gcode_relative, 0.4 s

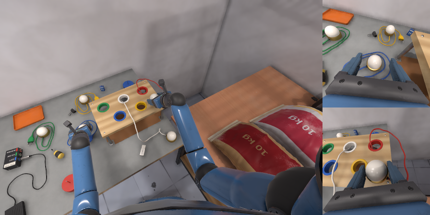R 648 -48 1041, 65 39 -66, 52 -85 0, 61. L 583 383 937, 75 34 -57, 42 -91 0, 79. Base. Head -8 55. Camera 102 -10 1733, 57 -8 -82, -14 -99 0

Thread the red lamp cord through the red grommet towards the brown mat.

T1 G91 G1 X2.4 Y3.3 Z-26.5 A0.5 B0.0 C0.0 S80.3
T2 G91 G1 X17.7 Y7.9 Z-47.1 A-0.4 B0.1 C0.5 S78.9
